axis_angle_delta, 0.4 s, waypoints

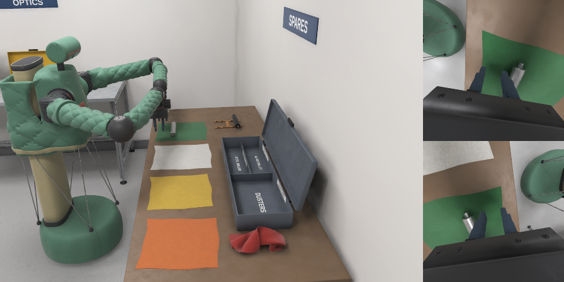R 598 -103 859, 0 0 -100, -100 -2 0, 32. L 603 60 858, 1 0 -100, 100 2 1, 34. Base. Camera 849 -2091 1686, 2 91 -42, 100 -3 -2

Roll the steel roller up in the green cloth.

right position: 0.1 1.6 -3.5; rotation: 0.42 -0.19 0.89 0.9
left position: -0.7 0.9 -3.3; rotation: 0.40 0.91 0.13 0.4; gripper: 3.1
base: 0.0 0.0 0.0
